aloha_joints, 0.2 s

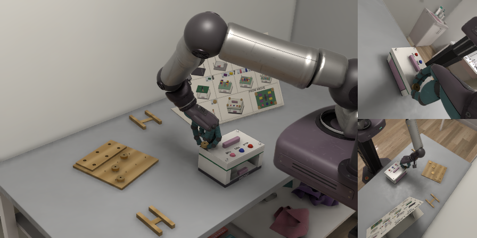R joints -40 75 -45 82 31 74 138, 476 25 107, 1 -1 -100, -85 -52 -1, 17, tips 15 31 124, 23 62 125, 6 64 125, -10 41 57, -22 41 52. Torso joints 814. Base. Camera -357 961 891, 62 -61 -49, -69 -73 3
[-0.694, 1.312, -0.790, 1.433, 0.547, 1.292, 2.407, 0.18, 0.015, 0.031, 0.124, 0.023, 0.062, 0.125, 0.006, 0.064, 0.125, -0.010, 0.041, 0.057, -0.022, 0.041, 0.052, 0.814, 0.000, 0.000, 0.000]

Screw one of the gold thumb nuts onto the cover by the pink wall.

[-0.561, 1.325, -0.775, 1.358, 0.720, 1.462, 2.690, 0.02, 0.017, 0.043, 0.120, 0.023, 0.057, 0.123, 0.005, 0.057, 0.123, -0.010, 0.041, 0.057, -0.022, 0.042, 0.051, 0.814, 0.000, 0.000, 0.000]
